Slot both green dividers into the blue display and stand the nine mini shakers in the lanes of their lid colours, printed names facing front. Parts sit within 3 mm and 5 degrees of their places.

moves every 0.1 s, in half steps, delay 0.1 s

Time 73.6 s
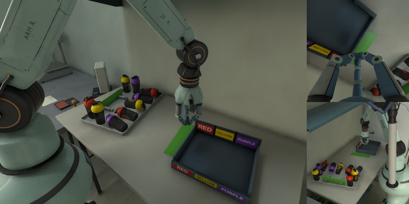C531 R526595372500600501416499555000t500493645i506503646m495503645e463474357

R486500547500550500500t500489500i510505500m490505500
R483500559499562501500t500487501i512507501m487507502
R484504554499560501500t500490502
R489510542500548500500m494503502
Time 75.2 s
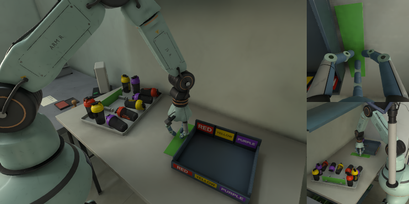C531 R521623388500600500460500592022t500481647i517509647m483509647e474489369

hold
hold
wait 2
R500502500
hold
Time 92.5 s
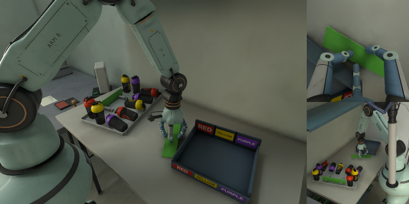C531 R513623383498600494523506597041t500479643i530512646m470512646e472487370

R500480500
R500482500
R500490500
hold
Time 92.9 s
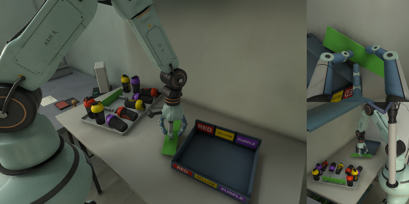C531 R513619383498600494523506597041t500479643i530512646m470512646e470484369

hold
R500468500
R500438500
R507424499500494500500
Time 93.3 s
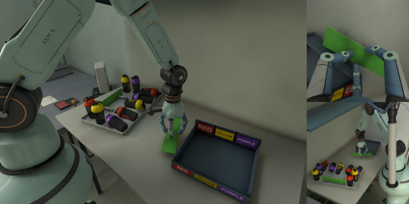C531 R513614383498600494523506597041t500479643i530512646m470512646e469483368

R518430500500486500500
R537456499500472500500
R555482499499458499500
R569496499499448499500
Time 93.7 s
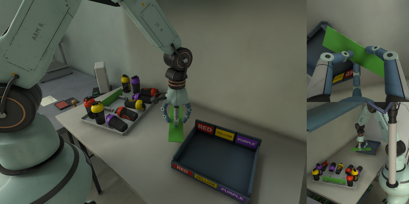C531 R519602383499600494508506600041t500479643i530512646m470512646e463477365

R575500500499442499500
R578500497499438499500
R578500497499438499500
R579500499497438497500
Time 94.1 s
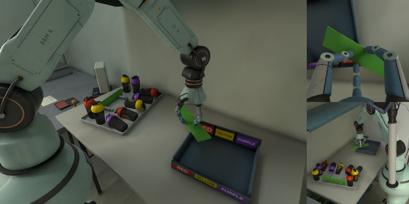C531 R536602382503600494464507593041t500479643i530512646m470512646e470483365

R579502499497440497500
R574500498497442497500
R568500498496448496500
R550500498497460497500
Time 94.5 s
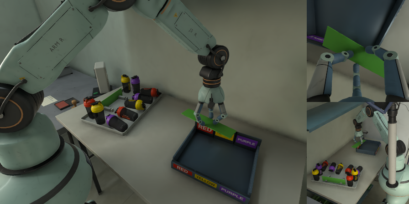C531 R552602382507600493428509569041t500479643i530512646m470512646e478491365

R534500499499472499500
R517498501499486499500
R506498500
hold
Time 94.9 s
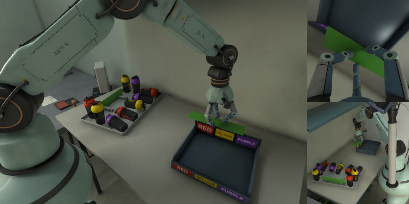C531 R559602382509599493417511555041t500479643i530512646m470512646e482496364

hold
hold
R497510500
R496518498500500497500
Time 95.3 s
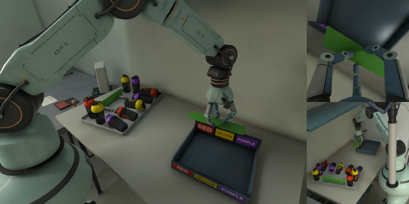C531 R559602382509599493417511555041t500479643i530512646m470512646e482496364

R496520498
R499516499
R500510500
hold
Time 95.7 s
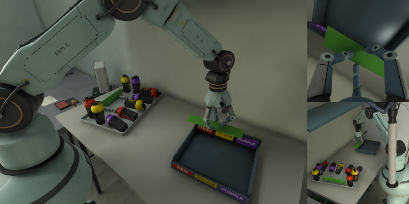C531 R558606382510599493417512555041t500479643i530512646m470512646e482496365

R500502500
hold
Ri486496496m514496496
Rt500495502i490498498m509498498
Rt500486503i499503500m501503500
Rt500481503i506507501m495507501
Rt500485502i507508501m494508501
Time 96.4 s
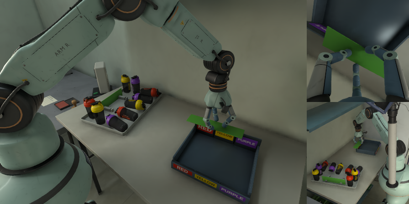C531 R558606382510599493417512555047t500470645i530512646m469512646e482496365

Ri507509501m494509501
Ri503505500
Ri500502500m500503500
Rm501500500
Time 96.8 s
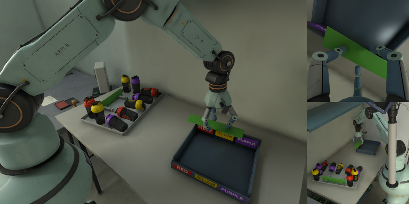C531 R558606382510599493417512555067t500459647i537521647m464521647e482497365

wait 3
R500482497503514506500t500512500i489494500m510494500
R500468494507530510500m511494500
R500474492513548518500t500513500i489494500m511493500
R498490489517564525500t500502499i498499499m502498499
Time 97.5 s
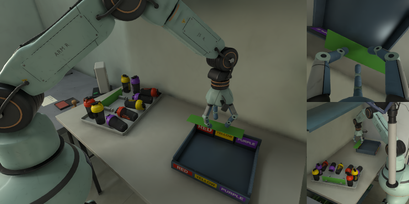C531 R558603381506600495423508564050t500468647i529517647m471517647e482496364

R496500487518576529500t500505498i494497498m506496498
R495502486517582533500t500504500i496498500m505497500
R495500486515582535500t500503501i497498501m504498501
R497500484515582535500t500502501i498498501m502499501
